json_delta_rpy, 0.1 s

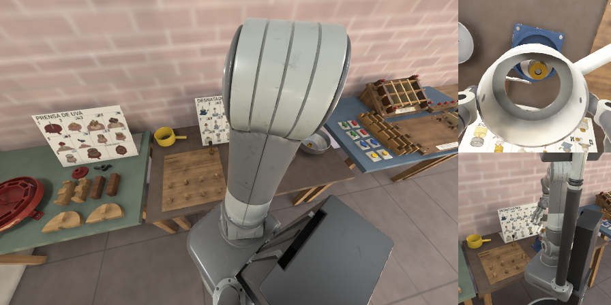R 293 -319 275, 1 2 -100, 34 94 2, 112, tips 0 -70 176, 30 108 170, 0 65 178, -30 100 175. Base. Camera -4 108 792, 45 -39 -80, -65 -76 0

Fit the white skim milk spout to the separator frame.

{"arm": {"position": {"x": -0.2, "y": 2.5, "z": -7.8}, "rotation": {"roll": -0.1, "pitch": 0.1, "yaw": 0.6}, "grip": 0.64}}
